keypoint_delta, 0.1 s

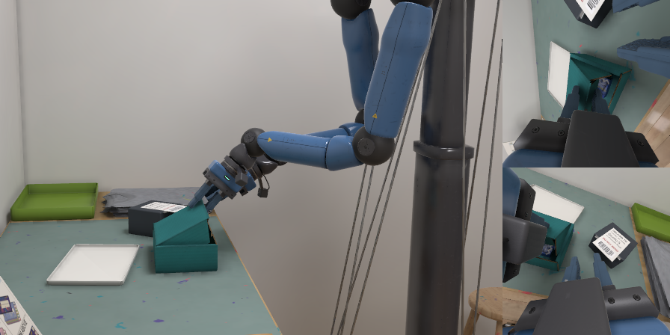R -108 404 1801, -84 52 -17, -42 -39 82, 28. L -130 412 1690, -65 75 -12, 74 66 13, 27. Base. Camera 527, 0 18 98, 100 -2 0

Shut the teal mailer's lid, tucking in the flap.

R497495511511515506501501491 L516526502472480495486478498 B500500500
